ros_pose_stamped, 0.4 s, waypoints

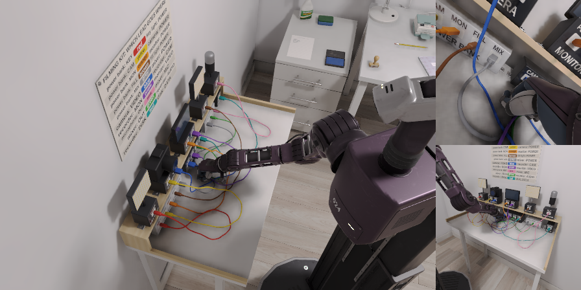R 309 -508 777, 17 -3 -98, 66 -74 14, 0, tips 29 55 85, 17 35 54, 5 34 54, -8 31 49, -19 31 46. Base. Camera 556 296 2048, -22 -58 -78, -93 36 0
pose: {position: {x: 0.3092, y: -0.5079, z: 0.7771}, orientation: {x: 0.930, y: 0.356, z: 0.075, w: 0.045}}
gripper: {position: 0.0000}
thumb: {thumb_x: 0.0292, thumb_y: 0.0548, thumb_z: 0.0852}
index: {index_x: 0.0171, index_y: 0.0353, index_z: 0.0535}
middle: {middle_x: 0.0045, middle_y: 0.0341, middle_z: 0.0540}
ring: {ring_x: -0.0082, ring_y: 0.0314, ring_z: 0.0492}
little: {little_x: -0.0187, little_y: 0.0315, little_z: 0.0463}
base: {forward: 0.0000, left: 0.0000, turn_left: 0.000}

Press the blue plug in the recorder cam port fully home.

pose: {position: {x: 0.3137, y: -0.5129, z: 0.7767}, orientation: {x: 0.930, y: 0.356, z: 0.075, w: 0.045}}
thumb: {thumb_x: 0.0282, thumb_y: 0.0547, thumb_z: 0.0851}
index: {index_x: 0.0171, index_y: 0.0353, index_z: 0.0539}
ring: {ring_x: -0.0082, ring_y: 0.0314, ring_z: 0.0498}
little: {little_x: -0.0183, little_y: 0.0308, little_z: 0.0469}
